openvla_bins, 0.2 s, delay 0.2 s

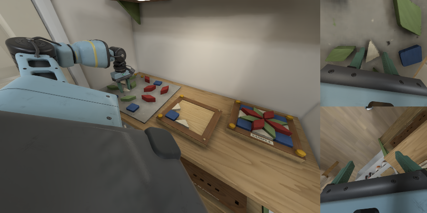R 293 180 3, 0 78 63, -37 -58 72, 110. L -225 -112 706, 1 78 63, -65 48 -59, 46. Base. Head 68 39. Camera 1203, 0 -78 -63

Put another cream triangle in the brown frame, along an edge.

128 128 128 128 128 128 255 128 128 128 128 128 128 14 128 128 128 128 128
